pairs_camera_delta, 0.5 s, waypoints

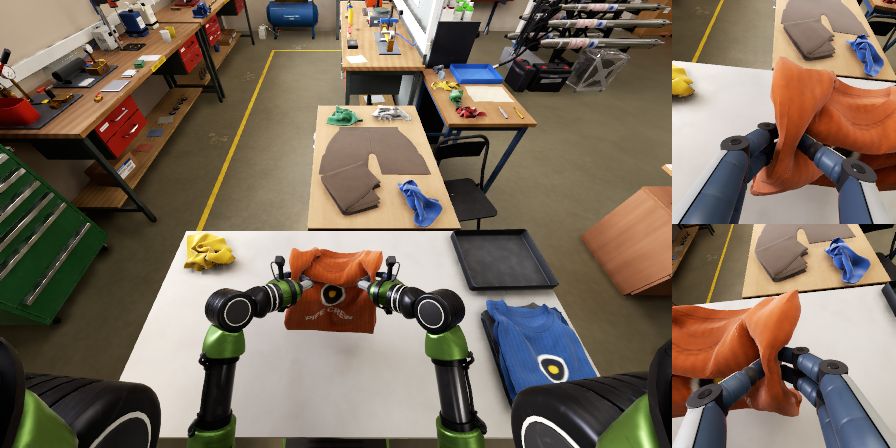R 112 151 709, -7 -6 100, 100 0 7, 2, tips 0 -21 143, 12 -1 144, -12 -2 145. L -113 150 711, 10 -6 99, 100 1 -10, 3, tips 0 18 144, 12 -1 147, -12 -2 146. Base. Head 0 52. Camera 954, 0 -62 -78

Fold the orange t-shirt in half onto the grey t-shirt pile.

R: position x=+0 y=+0 z=+0 grip=-2 thumb thumb_x=+0 thumb_y=+27 thumb_z=-12 index index_x=+0 index_y=-18 index_z=-11 middle middle_x=+0 middle_y=-22 middle_z=-13 | L: position x=+0 y=+0 z=+0 rotation rx=+0.0 ry=+0.0 rz=+0.0 grip=-3 thumb thumb_x=+0 thumb_y=-30 thumb_z=-16 index index_x=+0 index_y=+23 index_z=-14 middle middle_x=+0 middle_y=+21 middle_z=-13 | base forward=+0 left=+0 turn_left=+0.0 | head pan=+0.0 tilt=+0.1
